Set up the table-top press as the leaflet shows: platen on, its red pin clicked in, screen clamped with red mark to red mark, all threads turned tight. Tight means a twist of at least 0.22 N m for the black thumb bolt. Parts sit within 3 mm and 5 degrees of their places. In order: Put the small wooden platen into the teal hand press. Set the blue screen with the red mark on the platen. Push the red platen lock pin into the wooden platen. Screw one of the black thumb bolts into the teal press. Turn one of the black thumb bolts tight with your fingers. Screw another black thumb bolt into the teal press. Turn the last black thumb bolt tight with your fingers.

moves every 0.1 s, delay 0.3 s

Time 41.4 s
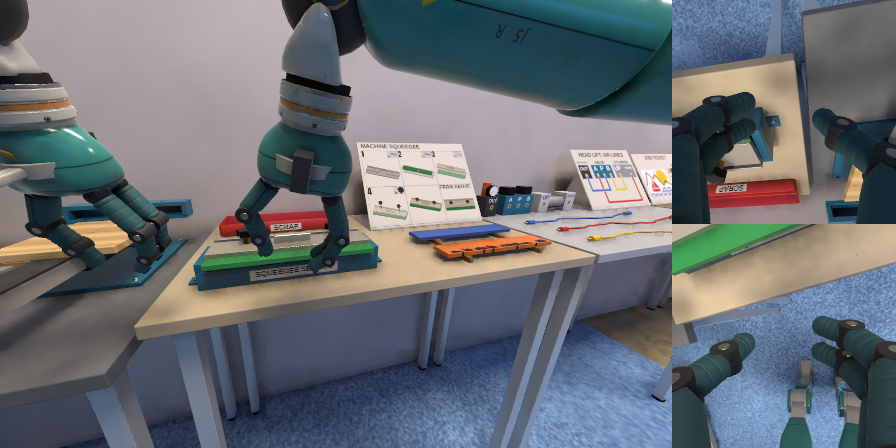C517 R487528316478593528598521507045t500468645i512530646m488530646e573486294 L435528312497596529400499493045t500531646i512470646m488469646e377483252

B506527507
B507529507
B507531507
B508532508
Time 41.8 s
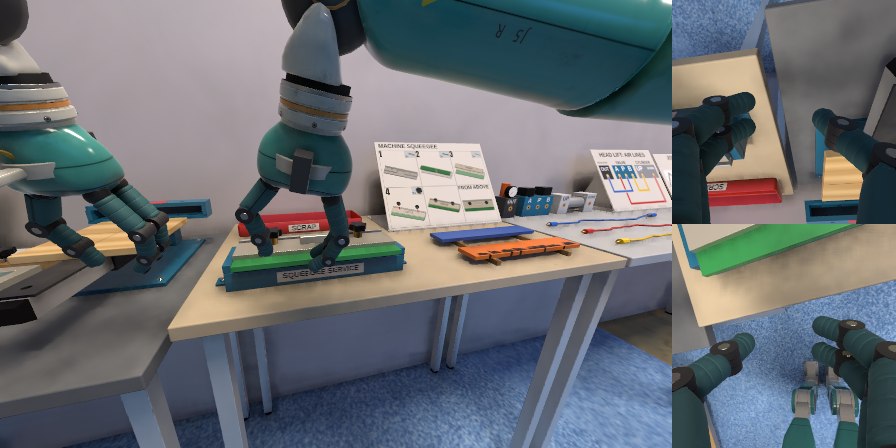C517 R487528316478593528598521507045t500468645i512530646m488530646e573486294 L435528312497596529400499493045t500531646i512470646m488469646e377483252

B508534508
B508535508
B508536509
B509538509
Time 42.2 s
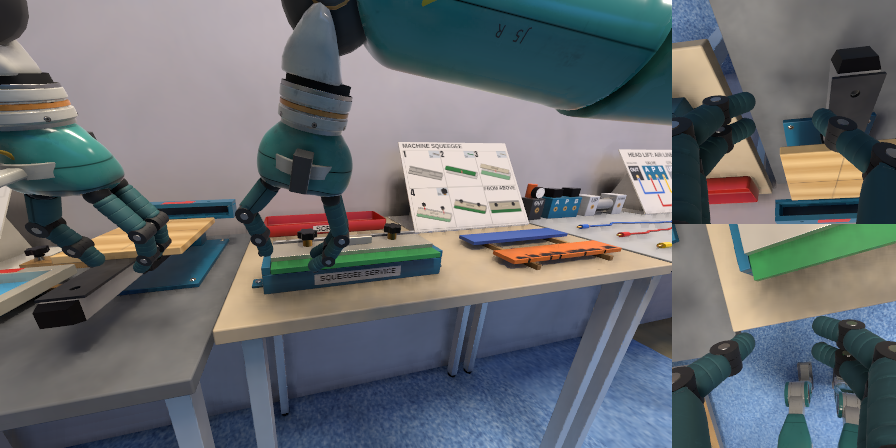C517 R487528316478593528598521507045t500468645i512530646m488530646e573486294 L435528312497596529400499493045t500531646i512470646m488469646e377483252

B509538509
B509539510
B509540510
B509540510
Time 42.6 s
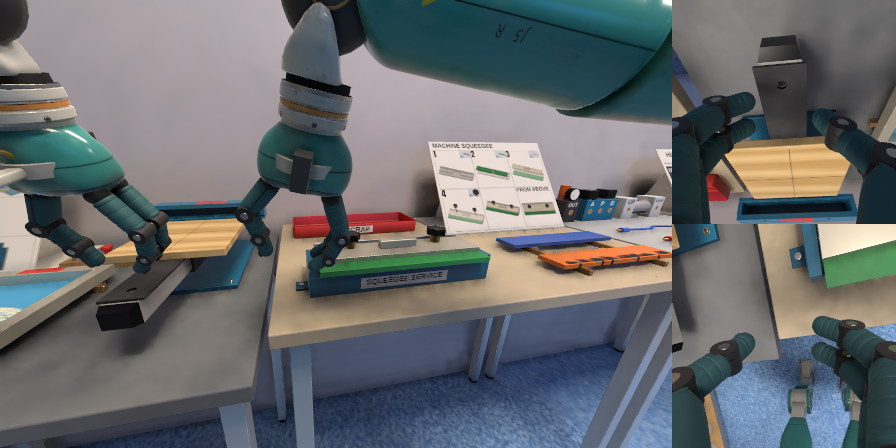C517 R487528316478593528598521507045t500468645i512530646m488530646e573486294 L435528312497596529400499493045t500531646i512470646m488469646e377483252

B509540510
B509540509
B509540509
B509539510
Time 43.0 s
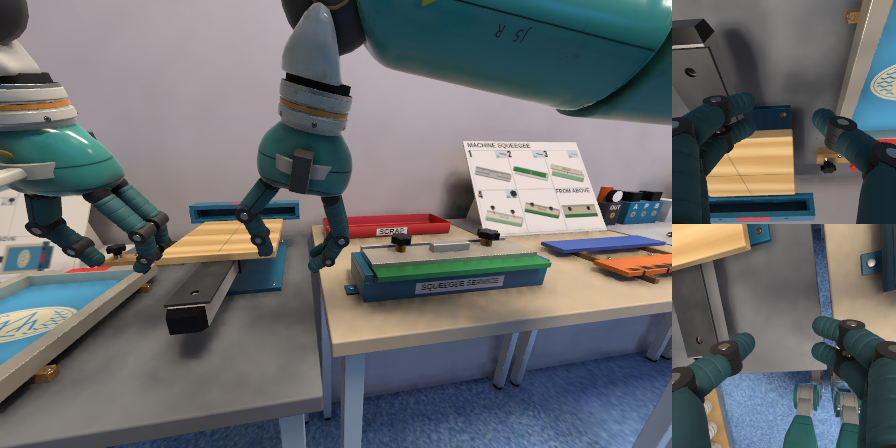C517 R487528316478593528598521507045t500468645i512530646m488530646e573486294 L435528312497596529400499493045t500531646i512470646m488469646e377483252

B509539510
B509538509
B509537509
B509536509
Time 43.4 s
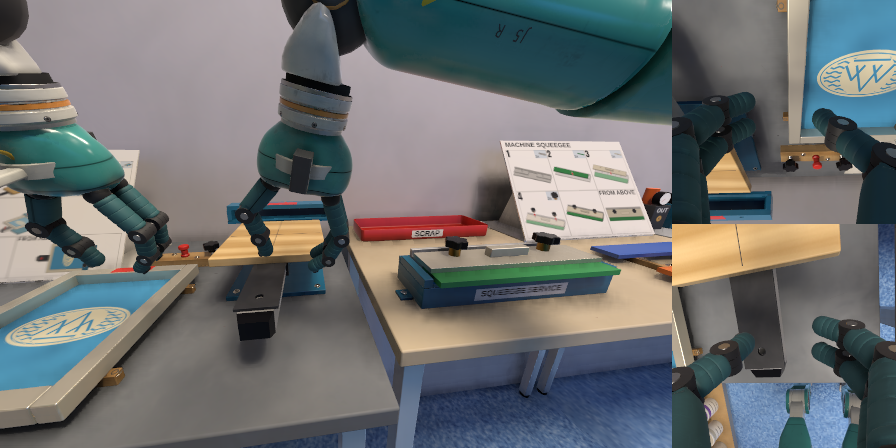C517 R487528316478593528598521507045t500468645i512530646m488530646e573486294 L435528312497596529400499493045t500531646i512470646m488469646e377483252

B508535508
B507533508
B507532508
B507530508
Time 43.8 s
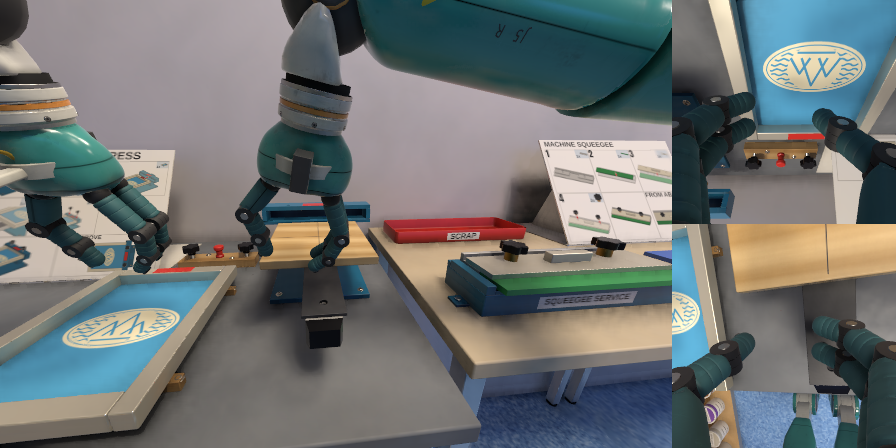C517 R487528316478593528598521507045t500468645i512530646m488530646e573486294 L435528312497596529400499493045t500531646i512470646m488469646e377483252

B507528507
B506526506
B506524505
B505522505
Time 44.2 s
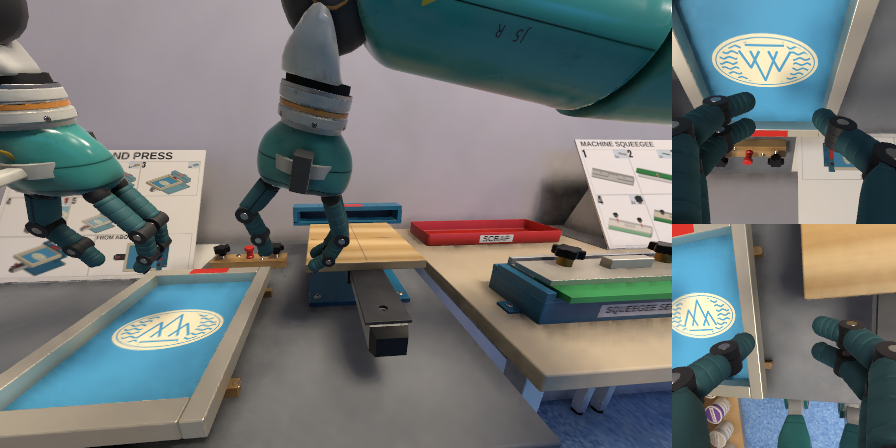C517 R487528316478593528598521507045t500468645i512530646m488530646e573486294 L435528312497596529400499493045t500531646i512470646m488469646e377483252

B505520505
B504518505
B504515504
B503512503
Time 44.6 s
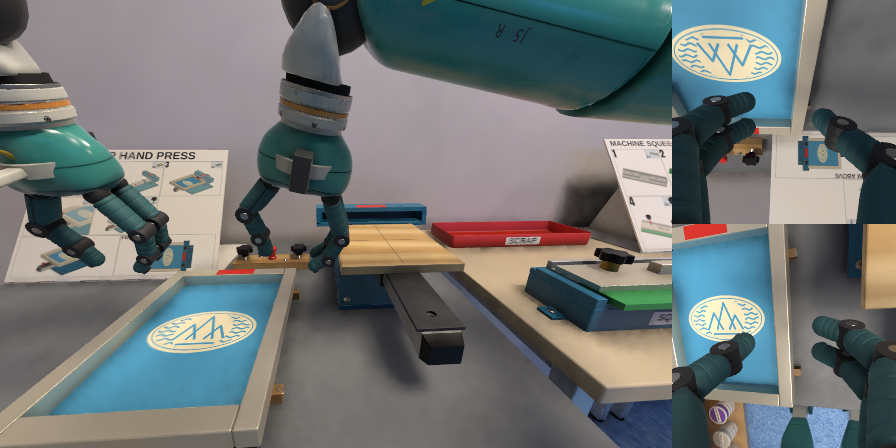C517 R487528316478593528598521507045t500468645i512530646m488530646e573486294 L435528312497596529400499493045t500531646i512470646m488469646e377483252

B502510502
B502507502
B501505501
hold
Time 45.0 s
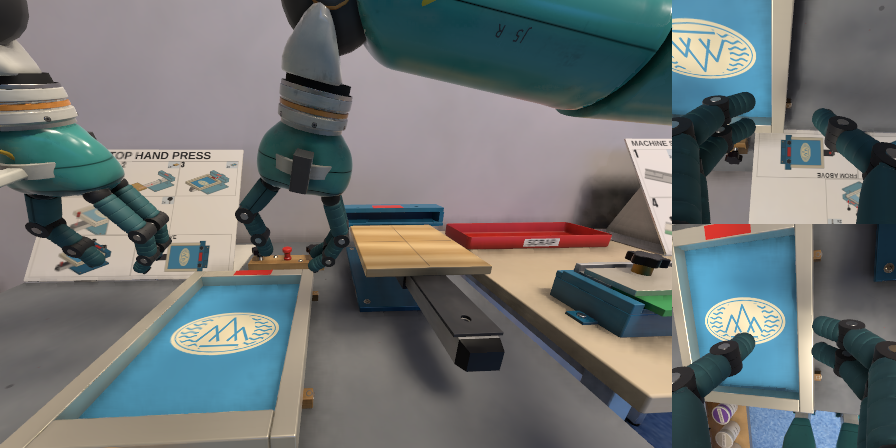C517 R487528316478593528598521506045t500468645i512530646m488530646e573486294 L435528312497596529400499493045t500531646i512470646m488469646e377483252

hold
hold
hold
hold
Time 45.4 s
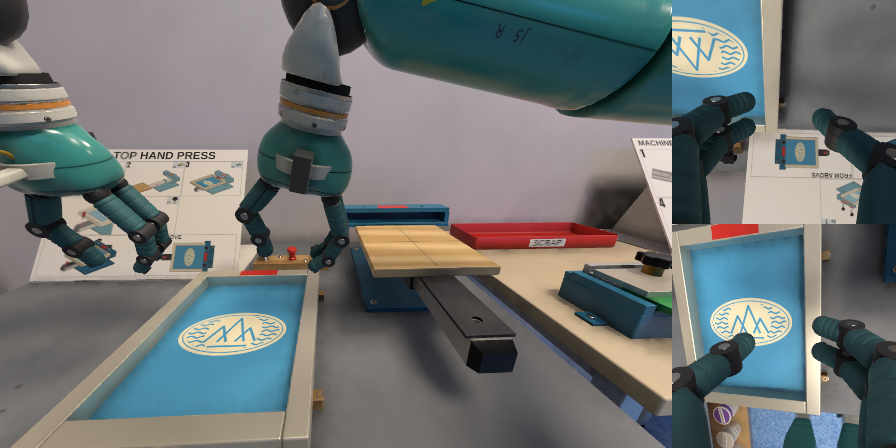C517 R487528316478593528598521507045t500468645i512530646m488530646e573486294 L435528312497596529400499493045t500531646i512470646m488469646e377483252

R504516502500500493500 L504516500
R508532503500500486500 L508531500500501499500
R508538503501500485500 L508536500
R506535503501500489500t500504500i500496500m500496500 L505532500500500499500t500495500i500504500m500504500
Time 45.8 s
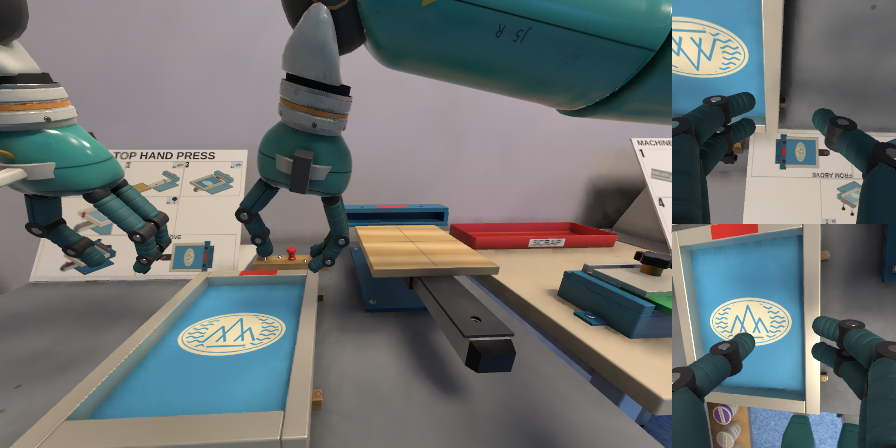C517 R488530316482594528598517507045t500468645i512530646m488530646e572486294 L436531313497596529400499493045t500531646i512470646m488469646e378484252

R503532501500501494500t500505500i500495500m500495500 L503529500i500505500m500505500
R501529500 L501527500
R500523500t500503500 L500522500t500497499i500502500m500502500
R500517500t500510497i500493498m500493498 L500516500t500491498i500506499m500506499
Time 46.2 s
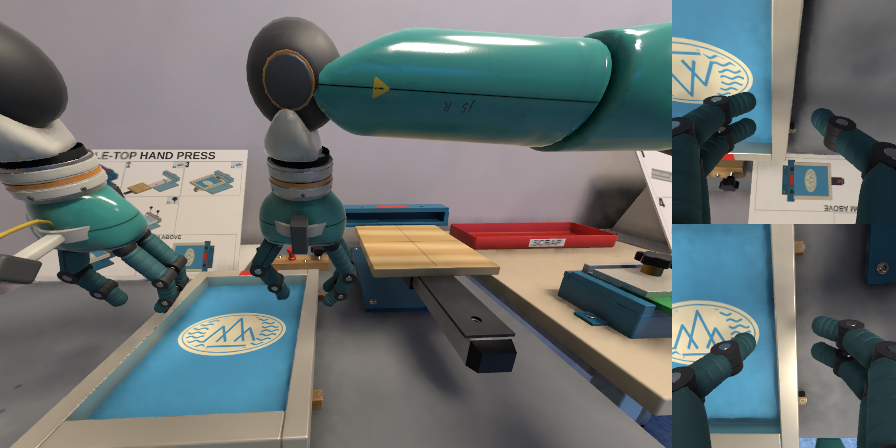C517 R491546317498596529600500506039t500471645i512527646m488527646e567491294 L438545313498596529400500493039t500528646i512472646m488472646e379492252

R500509500t500503500i500498500m500498500 L500508500t500499500i500501500m500501500
Rt500499501i500501501m500501501
Ri500503501m500503501 Lt500504501
hold
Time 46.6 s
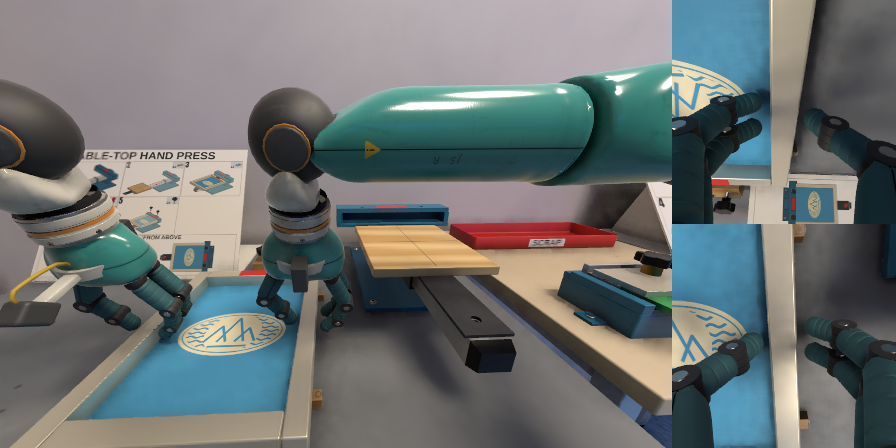C517 R491553317498596529600500506027t500478644i512522645m488522645e566494293 L438553313498596529400500493028t500522645i512477646m488476646e380496251

Rt500499500
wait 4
Rt500505500i500495500m500495500 Lt500495500i500504500m500504500
hold
Rt500505500i500495500m500495500 Lt500495500i500504500m500504500
Rt500505500i500495500m500495500 Lt500495500i500504500m500504500
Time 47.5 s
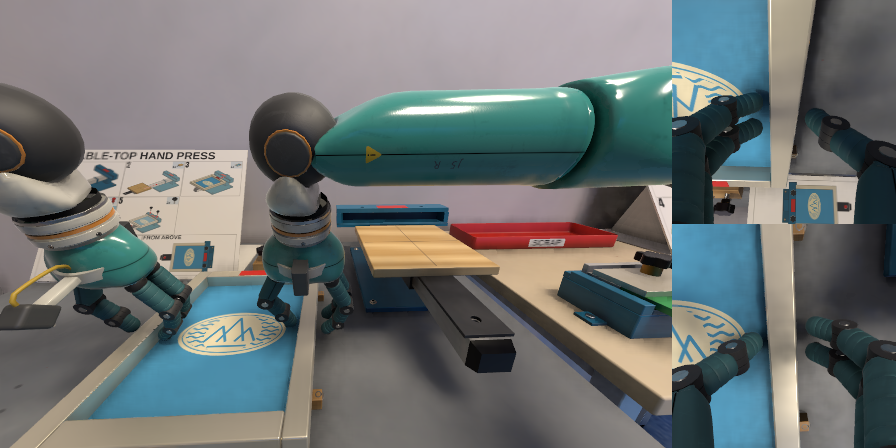C517 R491553317498596529600500506032t500475646i512524647m488524647e566494293 L438553313498596529400500493032t500525645i512476646m488476646e380496251

Rt500505500i500495500m500495500 Lt500495500i500504500m500504500
Rt500501500i500495500m500495500 Lt500495500i500504500m500504500
R501500500t500499500i500495500m500495500 Lt500500499i500499500m500504500
Rt500507497i500496498m500495498 Lt500494498i500504499m500504499
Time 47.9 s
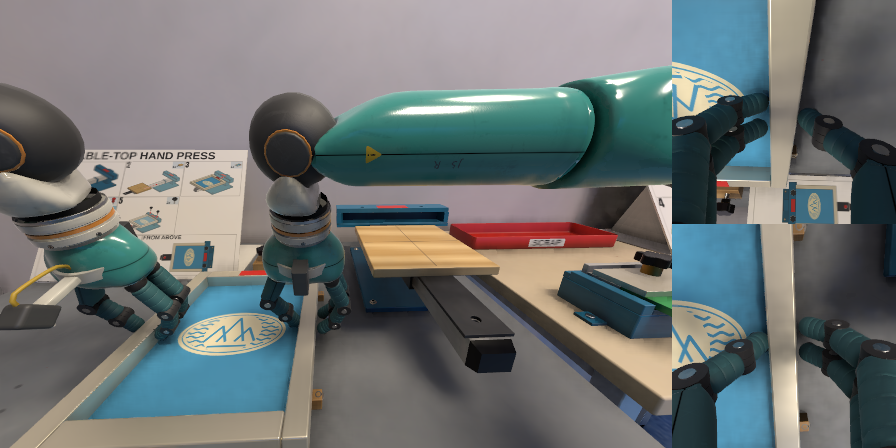C517 R491553317498596529600500506020t500481646i512518647m488518647e566494293 L438552313498596529400500493021t500519646i512481646m488481646e380496251

Rt500521492i500488495m500488495 Lt500482492i500513495m500512495
Rt500531484i500480490m500480490 Lt500472485i500521491m500520491
R500492499t500532483i500478490m500478490 L499492499t500470484i500523490m500523490
R500479499i500477489m500477489 L499479499t500471484i500523490m500523490
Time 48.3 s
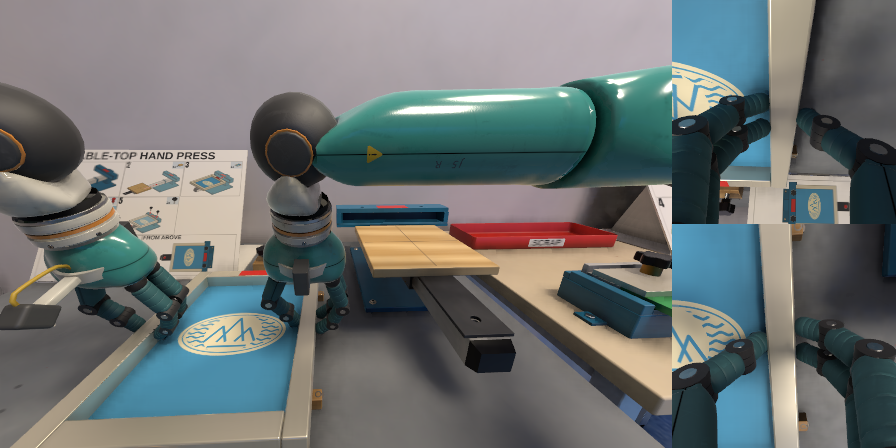C517 R491553317498596529600500506017t500481645i512516646m488516646e567494293 L438553313498596529400500493018t500517645i512482646m488482646e380496251

R502469501 L501469501
R505466501500499500500 L505467501500500500500
R511466502 L511466503
R518466505 L517466505
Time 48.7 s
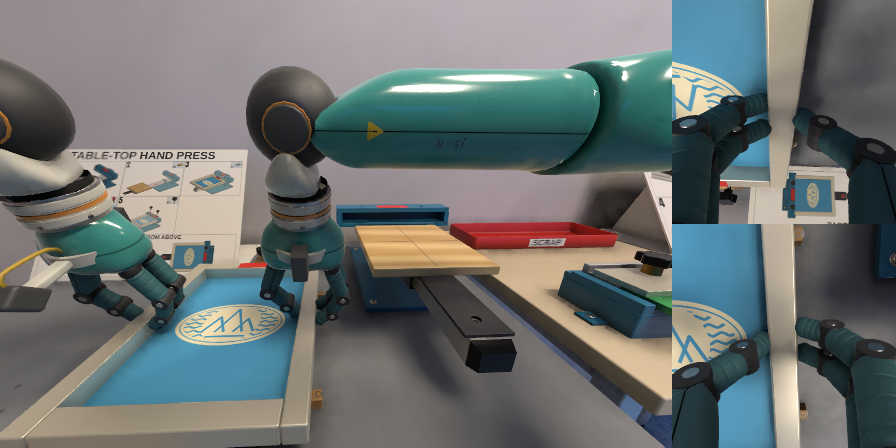C517 R491546317498596529600500506016t500483645i512515646m488515646e567490294 L438545312498596529400500494016t500515644i512482646m488483646e379492251

R524466506 L523467506
R528468507 L527469507
R532475509 L531476509
R537485512 L536486512
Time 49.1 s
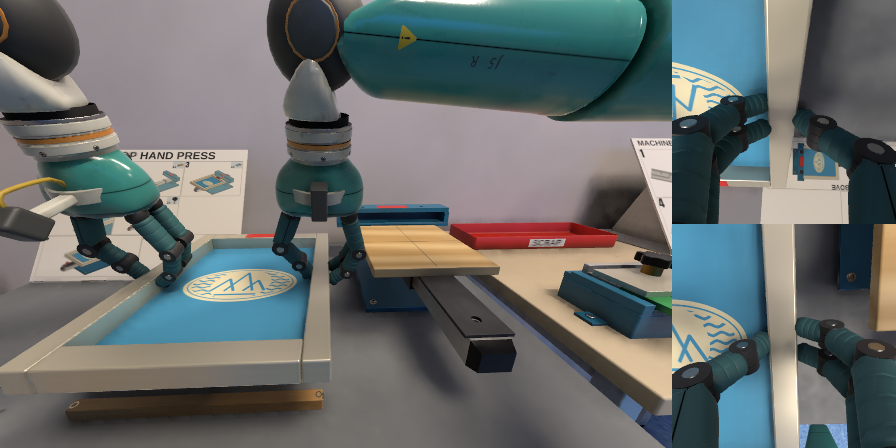C517 R498531319498596529600500506015t500483645i512515646m488515646e574482294 L446530314499596529400500494016t500515644i512482646m488483646e384487259

R542493514 L541493514
R544497515 L544497515
R545499515 L545499516
R545499515501500500500 L545500516501500500500
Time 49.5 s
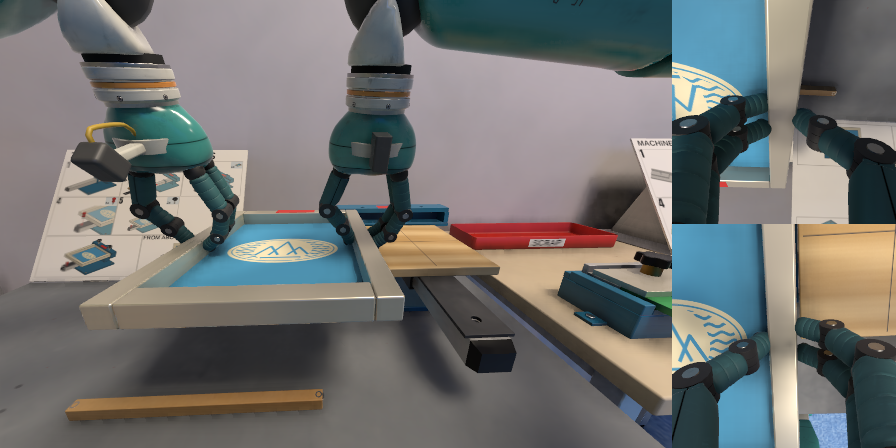C517 R514524324498596529600500506015t500483645i512515646m488515646e587478291 L461523319499596529400500494016t500515644i512482646m488483646e397486271

R545500515 L545500515
R545500515 L544500515
R542500514 L542501514
R539502512 L539502513
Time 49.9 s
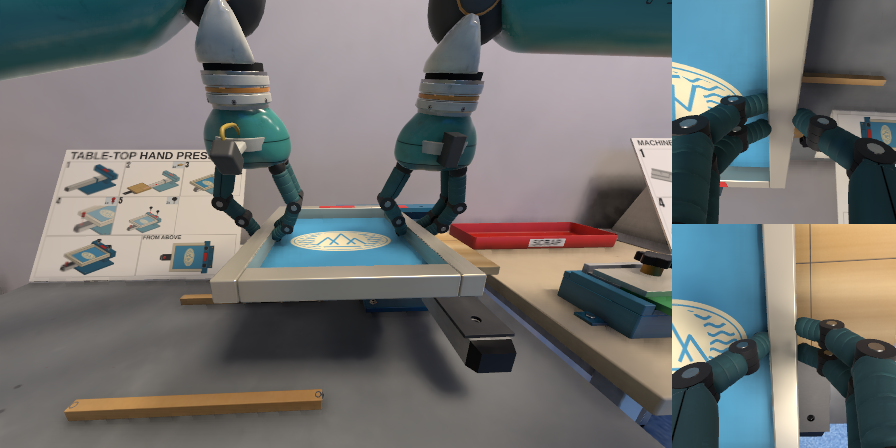C517 R533524331498596529600500506015t500483645i512515646m488515646e603476285 L481523326498596529400500494016t500515644i512482646m488483646e415485281

R534503511 L534504511
R529505510 L529505509
R526506508 L526506508
R525506507 L525507507
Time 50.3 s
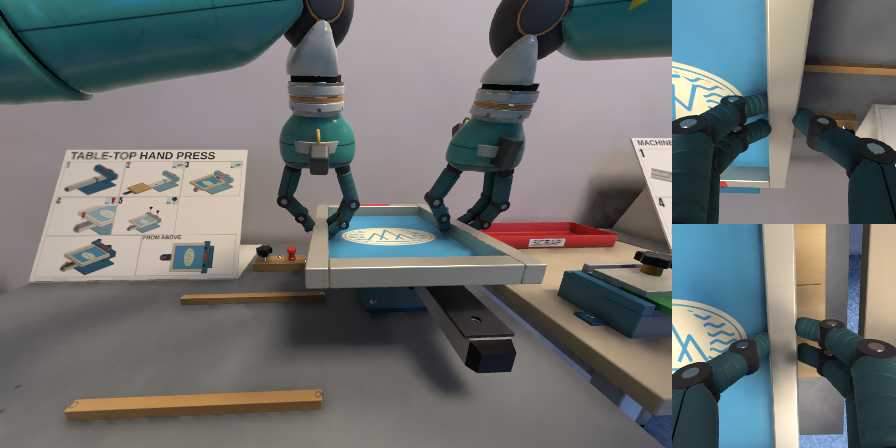C517 R550525337498596529600500506015t500483645i512515646m488515646e613475278 L497524332498596528400500494016t500515644i512482646m488483646e432484285

R519505505 L519506505
R509502502
hold
hold
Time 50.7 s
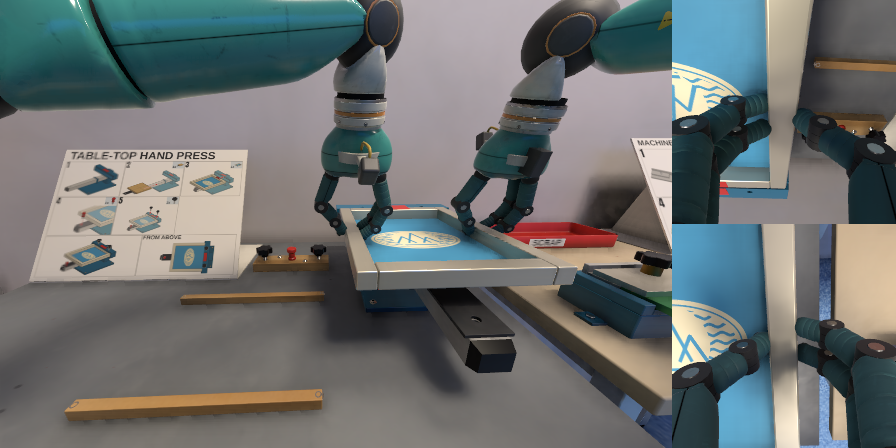C517 R561528340498596529600500506015t500483645i512515646m488515646e617476273 L508527335498596529400500494016t500515644i512482646m488483646e442484286

L499500500
hold
R500500500
R500501501 L500501502
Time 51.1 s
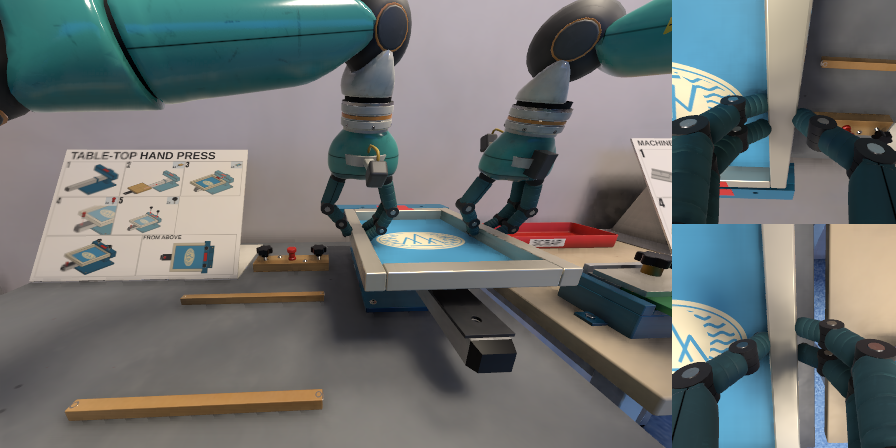C517 R561528340498596529600500506015t500483645i512515646m488515646e618476273 L508527336499596529400501494016t500515644i512482646m488483646e443484286

R500503503 L500503503t500473485i500524490m500524489
R500504504 L500504503
R500504503 L500504503
R500503503 L500504504
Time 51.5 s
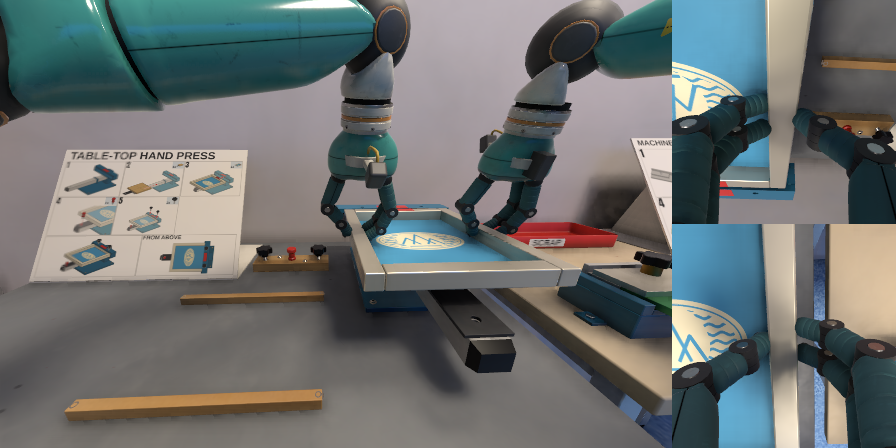C517 R561528341498596529600500506015t500483645i512515646m488515646e617476274 L508528336499596529400500494016t500515644i512483646m488483646e443484286

R501503504 L500504504
R501504504 L500503503
R500503504499500500500 L500503503499500501500
R500501504 L500502505
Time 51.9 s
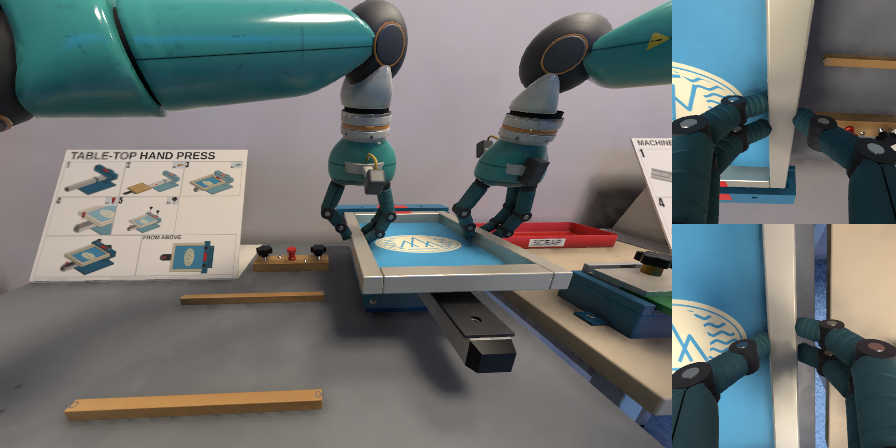C517 R561530343498596529600500506015t500483645i512515646m488515646e617477274 L508530338499596529400501494016t500515644i512483646m488483646e444485286

R500500505 L500500505500500500500
R500500505 L500500505
R500500506 L499500506
R500500506 L500500506
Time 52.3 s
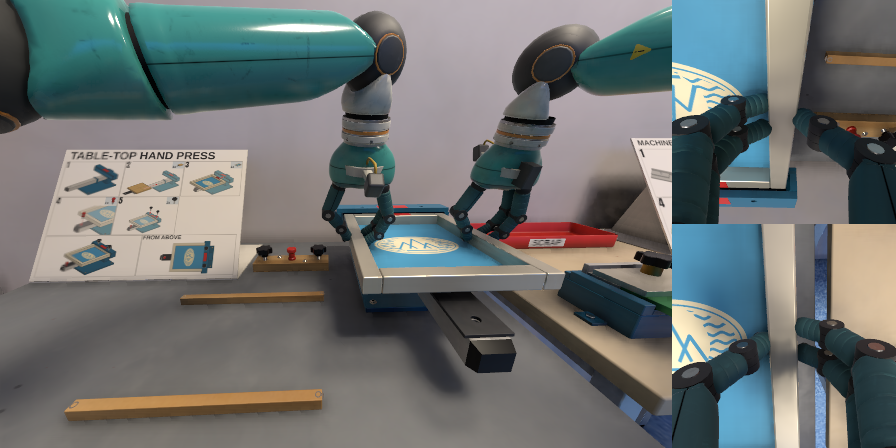C517 R561531345498596528600500506015t500483645i512516646m488515646e615478276 L508531340498596528400500494016t500515644i512483646m488483646e445485286

R500500506 L500500506
R500500506 L500500506
R499500506 L499500506
R500500506 L500500506
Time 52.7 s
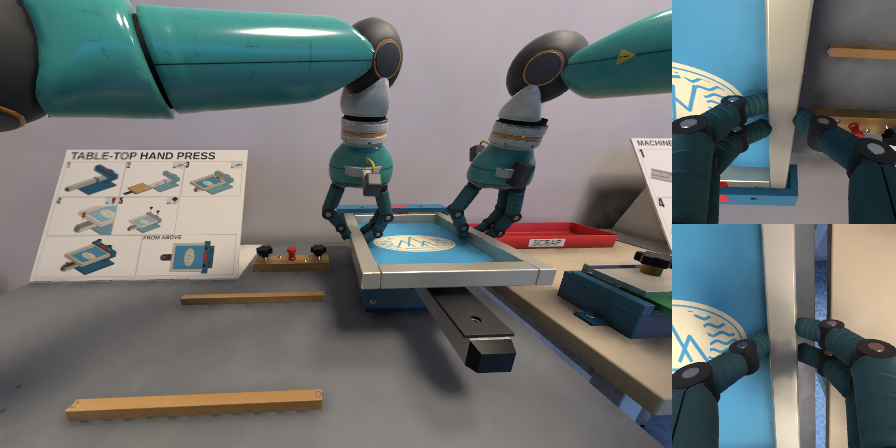C517 R561531347498596528600500506015t500483645i512515646m488515646e614478277 L508531342498596528400500494016t500515644i512483646m488483646e446484286

R500500506 L500500506
R500500506 L500500506
R500500505 L500500506
R500500506 L500500506
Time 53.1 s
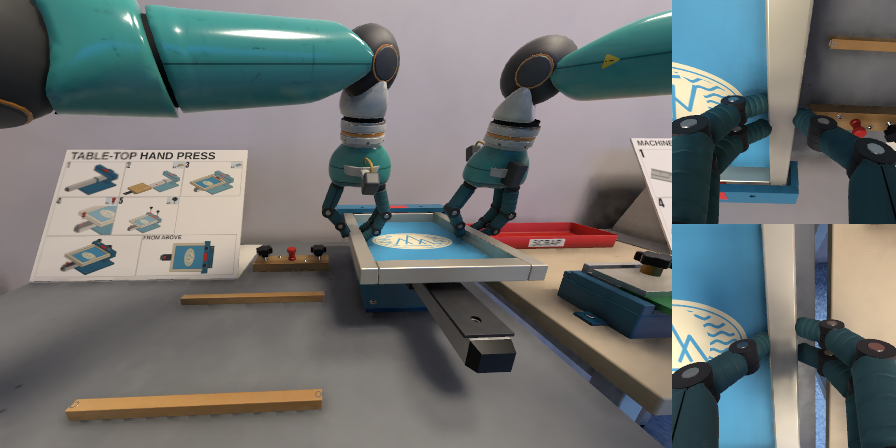C517 R561531350498596528600500506015t500483645i512515646m488515646e612478278 L508531345498596528400500494016t500515644i512483646m488483646e447484286

R500500506 L500500506
R500500500 L500500500
hold
hold
